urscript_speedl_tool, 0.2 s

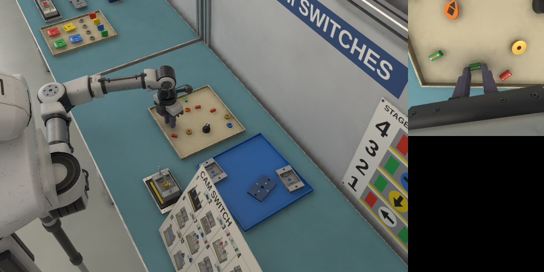R -132 1131 995, 0 100 0, 69 0 -72, 21. Base. Camera 1153, 0 77 63, 100 0 0

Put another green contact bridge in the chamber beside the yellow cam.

speedl(in_tool([-0.004, 0.003, -0.070, 0.00, 0.00, -0.02]), a=5)
rq_move(215)
set_base([0.000, 0.000, 0.00])
